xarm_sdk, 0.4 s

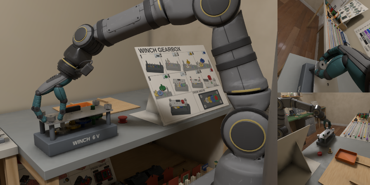R 445 265 100, 0 -2 -100, 49 87 -2, 26, tips 13 20 104, 20 58 105, 6 59 105. Base. Camera -160 508 290, 73 -65 -20, -67 -75 -1
arm.set_servo_cartesian([445.0, 265.4, 99.9, -178.7, 0.5, 150.4])
arm.set_gripper_position(270)
arm.move_thumb(13.1, 20.5, 104.3)
arm.move_index(19.8, 58.4, 105.1)
arm.move_middle(5.5, 58.8, 105.5)
base.move(0.0, 0.0, 0.0)

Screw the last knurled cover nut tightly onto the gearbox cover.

arm.set_servo_cartesian([446.1, 266.9, 100.8, -179.9, 0.2, 201.9])
arm.set_gripper_position(157)
arm.move_thumb(12.7, 23.9, 104.4)
arm.move_index(19.8, 52.2, 105.2)
arm.move_middle(5.5, 50.7, 105.5)
base.move(-0.1, 0.0, 0.0)
